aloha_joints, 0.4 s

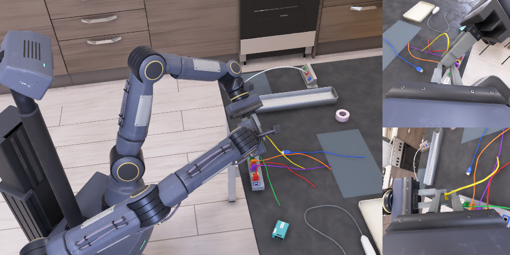R joints -47 82 39 24 -18 55 12, 412 466 136, -7 78 -62, 65 -44 -62, 22. L joints 39 8 -21 93 46 73 -114, 395 479 123, 64 -44 -63, -57 -82 -2, 18. Torso joints 374. Camera 790 -529 1204, -39 61 -69, 88 48 -7
[0.676, 0.138, -0.367, 1.623, 0.803, 1.281, -1.986, 0.16, -0.829, 1.425, 0.684, 0.422, -0.310, 0.952, 0.212, 0.20, 0.374]

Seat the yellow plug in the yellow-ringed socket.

[0.676, 0.138, -0.367, 1.623, 0.803, 1.281, -1.986, 0.00, -0.833, 1.430, 0.684, 0.409, -0.309, 0.962, 0.211, 0.00, 0.374]
